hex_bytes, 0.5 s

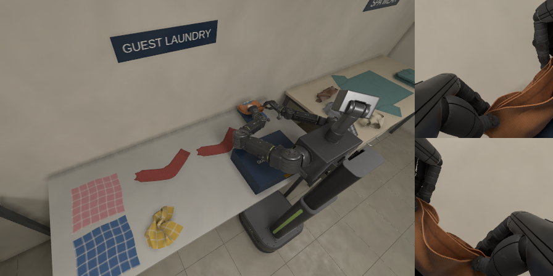R 509 987 1169, -59 65 49, -45 -76 47, 0, tips 13 31 104, 19 44 106, 3 45 108, -10 38 102, -23 39 92. L 400 986 1111, -8 75 66, 16 66 -73, 0, tips 19 -34 104, 18 -47 107, 3 -41 106, -11 -38 102, -23 -40 92. Base. Camera 1116, 4 77 64, 100 -5 0

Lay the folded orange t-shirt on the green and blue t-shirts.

81577180884C8157FCFFF80080080080080080080080080080080080080080080081B89081C78A80A7F1FFF800800800800800800800800800800800800800800800800800800
